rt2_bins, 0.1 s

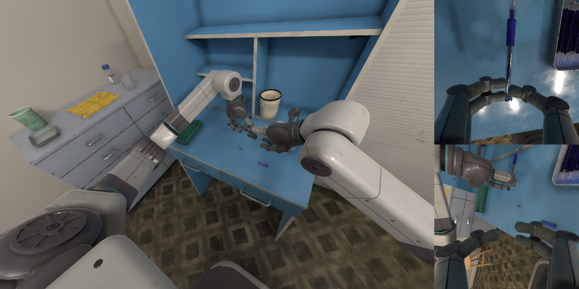R 553 162 164, 21 71 -67, 30 -70 -65, 24, tips 0 -21 129, 12 20 131, -12 20 131. L 672 280 62, 9 -15 -98, -6 -99 15, 1, tips 0 11 128, 12 -8 130, -12 -8 130. Camera 224 50 536, 50 45 -74, 52 -84 -15

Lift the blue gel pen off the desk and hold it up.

0 129 131 125 128 128 128 207 128 128 128 128 128 128 128 128 128 116 122 131 116 122 128 255 128 128 128 128 128 128 128 128 128
